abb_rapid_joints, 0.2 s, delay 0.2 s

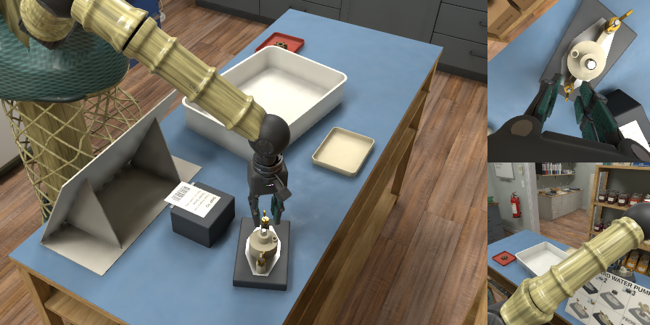R joints 142 44 -2 85 -40 -54 66, 731 -649 88, 0 0 -100, -95 -31 0, 34. Torso joints 580. Base. Camera 799 -1484 989, -11 74 -67, 99 14 0
MoveAbsJ [141.8,44.1,-1.8,85.2,-40.5,-54.0,66.1], vmax, fine, tool0;
g_MoveTo 34.0;
Set_torso [580.1];
Set_base [0.0,0.0,0.0];

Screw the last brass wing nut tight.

MoveAbsJ [142.4,49.4,4.7,85.0,-48.8,-59.1,34.1], vmax, fine, tool0;
Set_base [-0.1,0.0,0.0];
